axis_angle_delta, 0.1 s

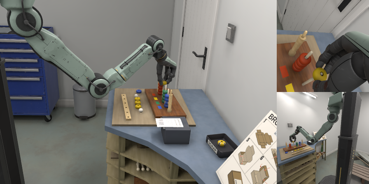R 692 289 962, -1 0 -100, 76 65 -1, 25, tips 20 33 148, 31 78 150, 8 77 149, -13 52 68. Base. Camera 391 -1043 1474, 11 91 -39, 99 -10 4

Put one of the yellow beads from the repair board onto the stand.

position: 0.0 0.0 -3.6; rotation: 0.15 -0.98 0.16 0.1; gripper: 1.0; thumb: 0.2 1.4 -0.3; index: -0.1 -0.7 -0.2; middle: 0.0 -0.4 -0.1; ring: 0.0 -0.1 0.0
base: 0.0 0.0 0.0
